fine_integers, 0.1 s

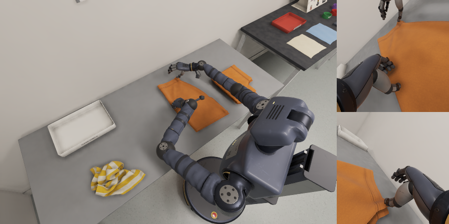R 715 -383 861, 52 32 -79, 67 42 61, 64, tips 14 6 124, 21 85 126, 4 85 125, -12 87 121, -26 83 111. L 515 -177 818, 1 0 -100, -92 38 -1, 49, tips 15 -15 124, 21 -78 126, 4 -78 125, -13 -73 122, -28 -74 109. Base. Camera 226 391 1817, 29 -42 -86, -82 -57 0
71498,-38309,86086,13163,23622,8115,6440,1376,595,12406,2087,8545,12552,435,8524,12536,-1221,8651,12136,-2641,8331,11080,51505,-17744,81792,-17435,26082,-79,4857,1532,-1454,12433,2086,-7841,12555,395,-7782,12498,-1293,-7300,12210,-2776,-7423,10910,0,0,0

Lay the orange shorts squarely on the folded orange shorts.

70638,-38422,87357,14190,23469,7449,6393,1482,704,12406,2085,8562,12552,435,8540,12538,-1225,8664,12135,-2730,8790,10886,51415,-17668,81450,-17461,26092,5,4743,1525,-1601,12450,2084,-7765,12554,393,-7760,12495,-1291,-7278,12203,-2769,-7447,10909,0,0,-2
